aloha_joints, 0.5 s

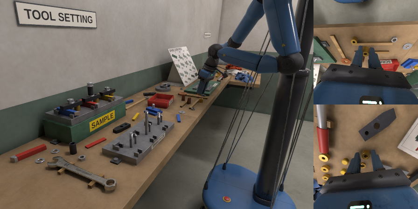R joints 50 34 49 0 -83 10, 431 -629 25, 0 0 -100, 87 50 0, 34. L joints -12 -30 130 0 -85 -1, 306 168 78, 26 -5 -97, 22 97 1, 21. Torso joints 802. Base. Camera 43 1251 375, 41 -85 -33, -89 -45 3
[-0.210, -0.517, 2.270, -0.002, -1.490, -0.016, 0.22, 0.867, 0.587, 0.860, 0.003, -1.447, 0.180, 0.36, 0.802, 0.000, 0.000, 0.000]

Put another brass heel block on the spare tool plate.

[-0.167, -0.445, 2.360, 0.161, -1.691, -0.710, 0.14, 0.868, 0.583, 0.862, 0.005, -1.442, 0.179, 0.17, 0.802, 0.000, 0.000, 0.000]
